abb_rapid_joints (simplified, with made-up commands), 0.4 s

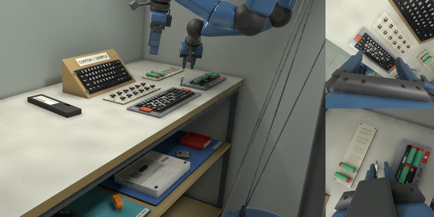R joints -11 3 79 -36 -75 83, 497 -267 68, 25 -53 -81, -90 -43 0, 26. L joints -11 9 103 1 -106 -143, 502 132 205, 12 -4 -99, 43 -90 9, 94. Torso joints 845. Base. Camera -15 1369 443, 33 -89 -32, -93 -37 7
T_ROB_R: MoveAbsJ [-10.5,3.3,78.9,-35.9,-75.1,82.6], v10, fine, tool0;
T_ROB_R: g_MoveTo 25.9;
T_ROB_L: MoveAbsJ [-10.7,9.5,103.4,1.0,-105.9,-143.0], v10, fine, tool0;
T_ROB_L: g_MoveTo 94.0;
Set_torso [845.0];
Set_base [0.0,0.0,0.0];

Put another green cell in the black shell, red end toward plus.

T_ROB_R: MoveAbsJ [-8.5,5.2,77.7,-32.4,-64.9,65.2], v150, fine, tool0;
T_ROB_L: MoveAbsJ [-10.7,9.5,103.4,1.0,-105.8,-143.0], v10, fine, tool0;
Set_base [0.1,-0.1,0.0];
